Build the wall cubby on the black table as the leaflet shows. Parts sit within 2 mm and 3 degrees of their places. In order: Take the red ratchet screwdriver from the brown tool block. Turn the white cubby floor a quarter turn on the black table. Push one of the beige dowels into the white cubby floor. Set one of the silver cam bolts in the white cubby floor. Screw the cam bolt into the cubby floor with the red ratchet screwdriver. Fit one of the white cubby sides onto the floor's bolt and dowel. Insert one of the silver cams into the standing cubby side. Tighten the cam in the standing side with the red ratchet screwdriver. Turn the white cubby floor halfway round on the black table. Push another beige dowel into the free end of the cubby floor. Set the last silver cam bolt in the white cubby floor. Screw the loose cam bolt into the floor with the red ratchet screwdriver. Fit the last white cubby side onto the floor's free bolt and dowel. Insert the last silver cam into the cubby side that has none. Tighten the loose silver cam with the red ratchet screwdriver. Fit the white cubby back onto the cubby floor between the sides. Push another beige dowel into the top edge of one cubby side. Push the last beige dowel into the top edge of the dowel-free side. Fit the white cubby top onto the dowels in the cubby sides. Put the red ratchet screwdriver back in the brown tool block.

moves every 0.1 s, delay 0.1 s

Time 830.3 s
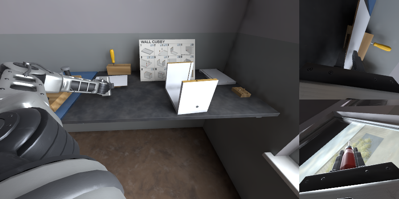C536 R626572189548430447512565425027e546612170 L430604429487543590493410542020e413543323 E546535

hold
hold
L500500501500500500479
hold
L500500500
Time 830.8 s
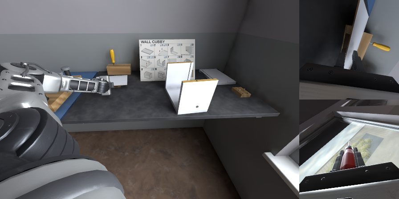C536 R626572189548430447512565425027e546612170 L430603429487543590493409542020e412543322 E546535

hold
hold
R500500501 L500504499499500500500
L500502499
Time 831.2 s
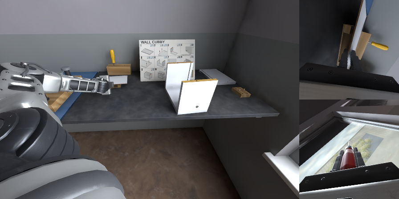C536 R626572189548430447512565425027e546612170 L430601429487541590494409540009e412543323 E546535

L500495500
L499488500
L499485501
L499483502
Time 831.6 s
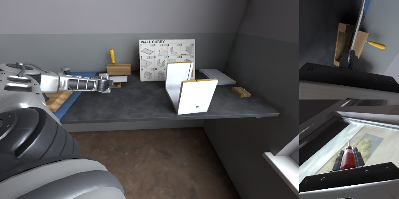C536 R626572189548430447512565425027e546612170 L430598430487539591494408539006e411543321 E546535

L499482503
L499479502
L501470499
L502466495
